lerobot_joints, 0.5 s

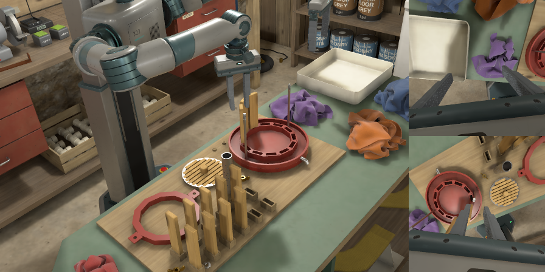R joints 108 35 -95 103 -74 92 115, 586 -159 242, 0 1 -100, -74 -67 0, 34. L joints 109 45 -97 83 102 -97 38, 666 340 257, 0 0 -100, 0 -100 0, 128. Torso joints 653. Base. Camera 1143 -1193 967, -46 68 -58, 86 51 -9
{"right_j1.pos": 108.2, "right_j2.pos": 35.0, "right_j3.pos": -95.0, "right_j4.pos": 102.7, "right_j5.pos": -74.3, "right_j6.pos": 91.8, "right_j7.pos": 115.2, "right_grip.pos": 27, "left_j1.pos": 108.6, "left_j2.pos": 45.2, "left_j3.pos": -97.2, "left_j4.pos": 83.4, "left_j5.pos": 102.2, "left_j6.pos": -97.3, "left_j7.pos": 38.2, "left_grip.pos": 100, "t1.pos": 653.5, "forward.pos": 0.0, "left.pos": 0.0, "turn_left.pos": 0.0}

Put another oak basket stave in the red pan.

{"right_j1.pos": 106.6, "right_j2.pos": 43.8, "right_j3.pos": -95.4, "right_j4.pos": 92.6, "right_j5.pos": -78.0, "right_j6.pos": 95.5, "right_j7.pos": 79.5, "right_grip.pos": 27, "left_j1.pos": 108.5, "left_j2.pos": 45.2, "left_j3.pos": -97.3, "left_j4.pos": 83.4, "left_j5.pos": 102.2, "left_j6.pos": -97.3, "left_j7.pos": 38.2, "left_grip.pos": 100, "t1.pos": 654.0, "forward.pos": 0.0, "left.pos": 0.0, "turn_left.pos": 0.0}
